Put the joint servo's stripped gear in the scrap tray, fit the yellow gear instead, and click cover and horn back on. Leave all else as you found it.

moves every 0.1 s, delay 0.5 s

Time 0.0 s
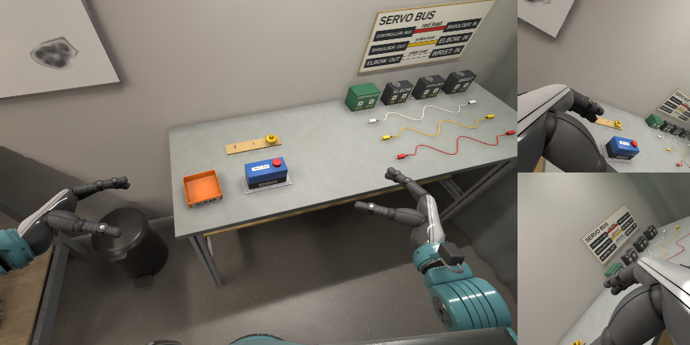C552 R559603323433518572574501567096t515488623i521606624m504606625e582598200 L435600312594525523527489404096t515512623i521394624m504394625e405601206

hold
B503497502
B510490506
B519480511
B527471517
B535464521
B540459524
B542457525
B542457525
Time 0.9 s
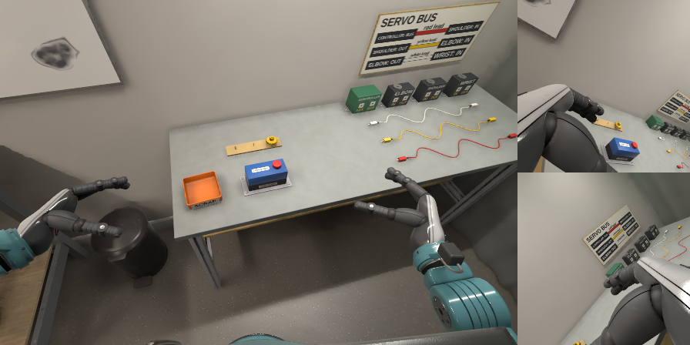C552 R559603323434518573574501567096t515488623i521606624m504606625e581598199 L435600312594525523527489404096t515512623i521394624m504394625e404601207

B539460524
B534465521
B528471517
B520479512
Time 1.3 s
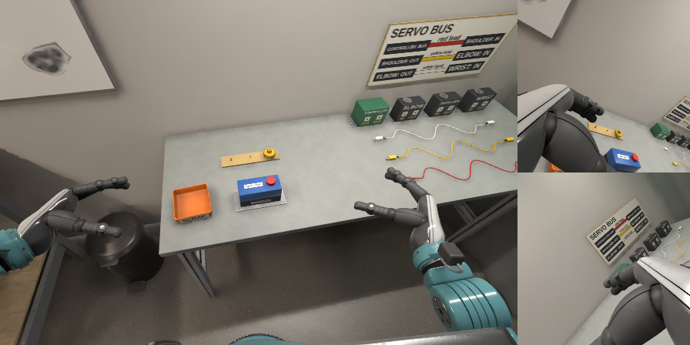C552 R559603323434518573574501567096t515488623i521606624m504606625e579598197 L435600312594525523527489404096t515512623i521394624m504394625e402601205

B510489507
hold
hold
hold
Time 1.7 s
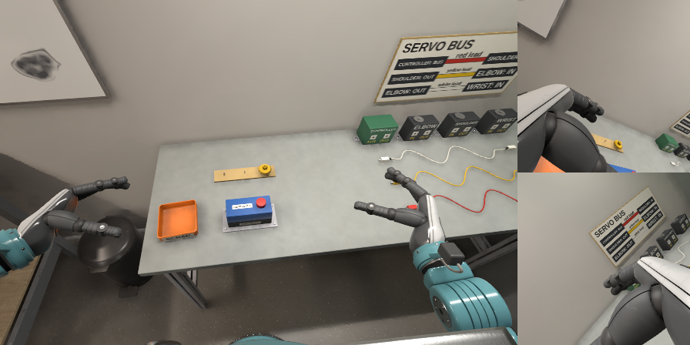C552 R559603322433518572574501567096t515488623i521606624m504606625e580598197 L435600311594525523527489404096t515512623i521394624m504394625e403601205

hold
hold
hold
hold
